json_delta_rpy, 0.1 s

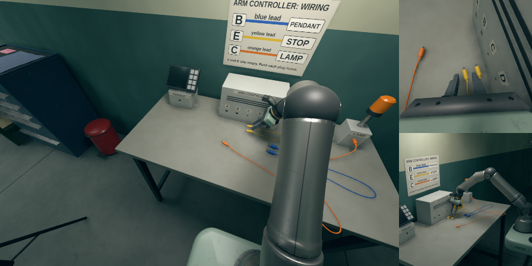R 647 86 59, 8 52 -85, 99 -16 0, 30. Base. Camera 8 176 629, 64 22 -74, 32 -95 0

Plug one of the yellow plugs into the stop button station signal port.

{}
